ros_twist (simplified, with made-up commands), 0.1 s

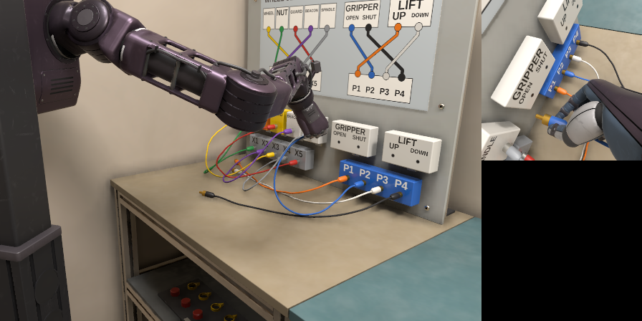R 420 -540 184, 83 12 -55, -32 -70 -64, 2, tips 15 30 104, 13 50 105, 6 38 53, -8 36 47, -18 35 43. Base. Camera -652 -627 408, 93 25 -28, 26 -97 1

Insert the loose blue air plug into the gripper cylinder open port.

twist: {linear: {x: 0.052, y: -0.092, z: -0.099}, angular: {x: 0.11, y: 0.11, z: -0.50}}
gripper: {position: 0.000}
thumb: {thumb_x: 0.000, thumb_y: 0.000, thumb_z: 0.000}
index: {index_x: 0.000, index_y: 0.000, index_z: 0.000}
middle: {middle_x: 0.000, middle_y: 0.000, middle_z: 0.000}
ring: {ring_x: 0.000, ring_y: 0.000, ring_z: 0.000}
little: {little_x: 0.000, little_y: 0.000, little_z: 0.000}
cmd_vel: {linear: {x: 0.000, y: 0.000}, angular: {z: 0.00}}
